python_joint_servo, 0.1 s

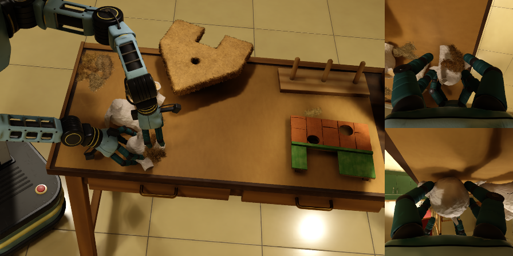R joints 86 -18 -114 47 -82 17 96, 558 280 37, 38 72 -59, -89 46 0, 53, tips 19 -34 131, 19 35 131, -19 44 131, -19 -42 131. L joints 93 39 -88 64 -101 98 -14, 597 328 112, 3 20 -98, 79 -60 -10, 54, tips 18 34 131, 19 -36 132, -19 -35 131, -19 35 131. Torso joints 562. Camera 1375 -338 1342, -45 47 -76, 67 74 7
right.servo_j([1.502, -0.314, -1.989, 0.827, -1.432, 0.293, 1.667])
right.gripper.move(0.053)
right.move_thumb(0.019, -0.034, 0.131)
right.move_index(0.019, 0.035, 0.131)
right.move_middle(-0.019, 0.044, 0.131)
right.move_ring(-0.019, -0.042, 0.131)
left.servo_j([1.626, 0.673, -1.532, 1.108, -1.766, 1.711, -0.242])
left.gripper.move(0.054)
left.move_thumb(0.018, 0.034, 0.131)
left.move_index(0.019, -0.036, 0.132)
left.move_middle(-0.019, -0.035, 0.131)
left.move_ring(-0.019, 0.035, 0.131)
torso.move(0.562)

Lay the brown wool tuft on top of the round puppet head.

right.servo_j([1.497, -0.315, -1.984, 0.824, -1.427, 0.296, 1.657])
right.gripper.move(0.037)
right.move_thumb(0.019, -0.031, 0.130)
right.move_index(0.019, 0.031, 0.131)
right.move_middle(-0.019, 0.038, 0.131)
right.move_ring(-0.019, -0.036, 0.131)
left.servo_j([1.595, 0.582, -1.542, 0.909, -1.749, 1.745, -0.179])
left.gripper.move(0.037)
left.move_thumb(0.018, 0.029, 0.130)
left.move_index(0.019, -0.027, 0.130)
left.move_middle(-0.019, -0.026, 0.130)
left.move_ring(-0.019, 0.026, 0.130)
